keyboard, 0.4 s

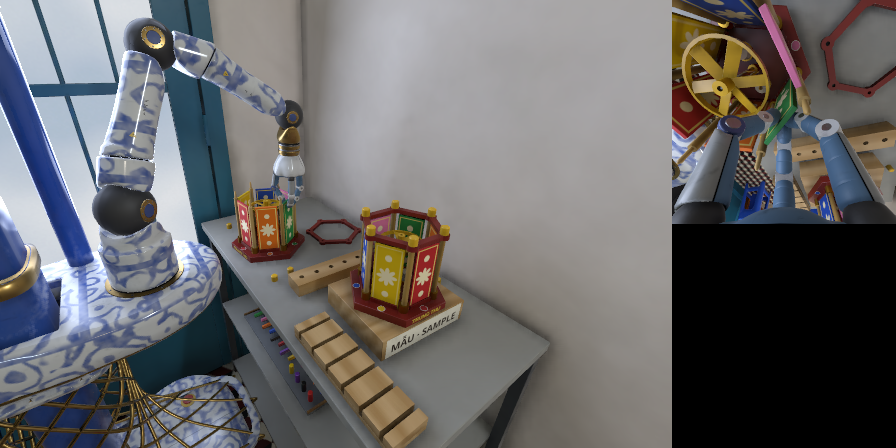R -133 385 888, -5 100 1, 97 5 -24, 3, tips 0 -13 146, 5 5 145, -7 5 145. Base. Camera 542, 1 46 89, 100 -2 0

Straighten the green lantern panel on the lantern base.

> f2 z3 thumb 0 -9 4 index 8 7 5 middle -7 4 4
